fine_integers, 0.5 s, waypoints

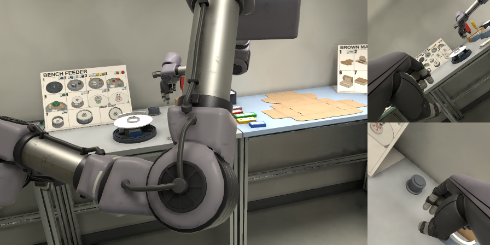R 452 -640 110, 1 -3 -100, 54 -84 3, 22, tips 15 28 125, 22 66 126, 5 65 125, -11 40 65, -27 37 59. L 430 220 176, 24 -51 -83, -36 74 -56, 40, tips 15 -20 124, 23 -75 125, 5 -74 125, -11 -40 66, -27 -37 59. Base. Camera -47 716 503, 28 -90 -34, -96 -27 -6
45201,-64027,10987,29910,8719,0,2240,1454,2813,12461,2212,6558,12556,500,6548,12530,-1129,3977,6549,-2696,3719,5923,43026,22033,17627,-6485,28107,-8636,3977,1478,-1970,12447,2298,-7462,12520,500,-7430,12534,-1129,-3981,6570,-2700,-3742,5939,0,0,0

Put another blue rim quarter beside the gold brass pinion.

35525,-72670,10138,30272,8576,57,2252,1467,2854,12461,2201,6544,12555,500,6494,12527,-1148,3975,6559,-2723,3713,5932,43041,22015,17623,-6490,28105,-8602,3952,1485,-1948,12448,2261,-7470,12516,500,-7436,12530,-1153,-3998,6546,-2746,-3816,5889,3,-28,-4
